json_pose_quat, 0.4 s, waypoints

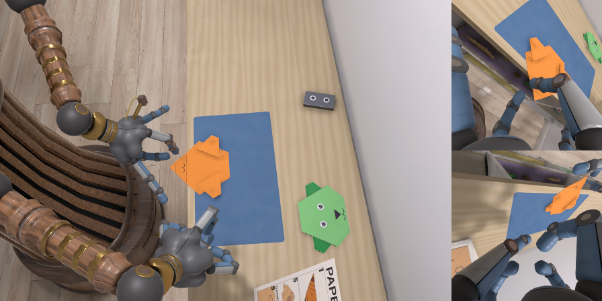R 584 -334 109, 35 55 -76, 41 64 65, 14, tips 0 0 178, 34 0 132, 0 34 132, -34 0 132. L 462 -61 27, 69 2 -73, 73 2 69, 19, tips 0 21 177, 145 0 158, 0 -18 176, -143 0 160. Base. Camera 677 -626 1077, -5 47 -88, 100 -2 -6
{"right": {"position": [0.584, -0.334, 0.109], "rotation": [0.096, 0.262, 0.902, 0.331], "gripper": 0.014, "thumb": [0.000, 0.000, 0.178], "index": [0.034, 0.000, 0.132], "middle": [0.000, 0.034, 0.132], "ring": [-0.034, 0.000, 0.132]}, "left": {"position": [0.462, -0.061, 0.027], "rotation": [0.256, 0.649, 0.666, 0.265], "gripper": 0.019, "thumb": [0.000, 0.021, 0.177], "index": [0.145, 0.000, 0.158], "middle": [0.000, -0.018, 0.176], "ring": [-0.143, 0.000, 0.160]}, "base": [0.000, 0.000, 0.000]}

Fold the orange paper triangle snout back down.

{"right": {"position": [0.584, -0.333, 0.109], "gripper": 0.015, "index": [0.035, 0.000, 0.132], "ring": [-0.033, 0.000, 0.132]}, "left": {"position": [0.462, -0.062, 0.026], "rotation": [0.257, 0.644, 0.671, 0.262], "gripper": 0.025, "thumb": [0.000, 0.022, 0.178], "index": [0.146, 0.000, 0.158], "middle": [0.000, -0.023, 0.179], "ring": [-0.145, 0.000, 0.158]}}
